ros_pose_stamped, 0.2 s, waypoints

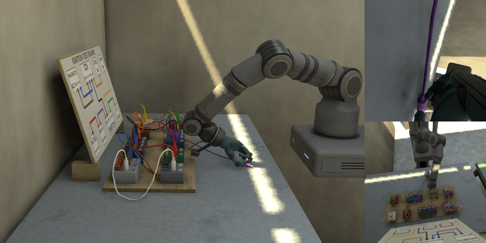R 339 44 7, -56 53 -63, -69 -72 0, 12, tips 14 22 91, 14 57 92, 5 37 62. Base. Camera 535 1271 470, 1 -97 -26, -100 -1 1
pose: {position: {x: 0.3392, y: 0.0443, z: 0.0071}, orientation: {x: -0.839, y: 0.337, z: 0.397, w: 0.159}}
gripper: {position: 0.0120}
thumb: {thumb_x: 0.0139, thumb_y: 0.0220, thumb_z: 0.0906}
index: {index_x: 0.0144, index_y: 0.0565, index_z: 0.0920}
middle: {middle_x: 0.0052, middle_y: 0.0367, middle_z: 0.0624}
base: {forward: 0.0000, left: 0.0000, turn_left: 0.000}

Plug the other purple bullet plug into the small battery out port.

pose: {position: {x: 0.3396, y: 0.0438, z: 0.0040}, orientation: {x: -0.839, y: 0.337, z: 0.396, w: 0.159}}
gripper: {position: 0.0122}
thumb: {thumb_x: 0.0140, thumb_y: 0.0214, thumb_z: 0.0904}
index: {index_x: 0.0144, index_y: 0.0563, index_z: 0.0920}
middle: {middle_x: 0.0052, middle_y: 0.0368, middle_z: 0.0626}
base: {forward: 0.0000, left: -0.0001, turn_left: 0.000}
